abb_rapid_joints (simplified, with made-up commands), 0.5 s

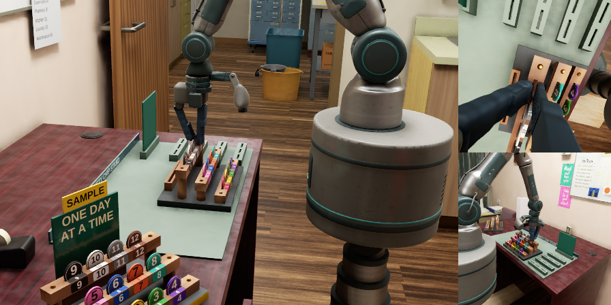R joints -9 33 124 0 23 -90, 467 68 114, 0 0 -100, -99 -17 0, 6. Torso joints 194. Base. Camera -34 1436 616, 27 -90 -35, -95 -30 3
MoveAbsJ [-8.9,32.6,123.7,-0.2,23.4,-90.5], v10, fine, tool0;
g_MoveTo 6.4;
Set_torso [194.0];
Set_base [0.0,0.0,0.0];

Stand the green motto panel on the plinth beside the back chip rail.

MoveAbsJ [-9.3,26.1,123.6,-0.2,30.0,-90.1], v100, fine, tool0;
g_MoveTo 9.4;
Set_base [0.1,-0.2,0.0];
